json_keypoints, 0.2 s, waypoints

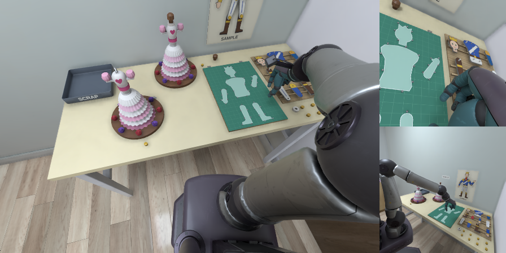R 457 -144 101, 1 5 -100, 98 -18 0, 23, tips 15 21 124, 15 73 125, 6 44 74, -10 40 66, -22 39 60. Base. Camera 9 156 546, 52 2 -86, 3 -100 0
{"arm": {"points": [456.2, -149.4, 221.3, 436.0, -139.7, 101.5, 478.0, -147.3, 101.4], "thumb": [15.0, 20.6, 124.4], "index": [15.1, 73.1, 125.2], "middle": [6.4, 43.7, 74.0], "ring": [-9.7, 40.1, 66.1], "little": [-21.6, 39.3, 59.7]}, "base": [0.0, 0.0, 0.000]}

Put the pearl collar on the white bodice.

{"arm": {"points": [444.8, -215.6, 200.1, 425.0, -205.9, 80.2, 466.6, -215.7, 80.2], "index": [15.1, 72.9, 125.2], "middle": [6.3, 43.5, 73.2], "ring": [-9.8, 40.0, 66.2], "little": [-21.4, 39.4, 59.8]}, "base": [0.0, 0.1, 0.000]}
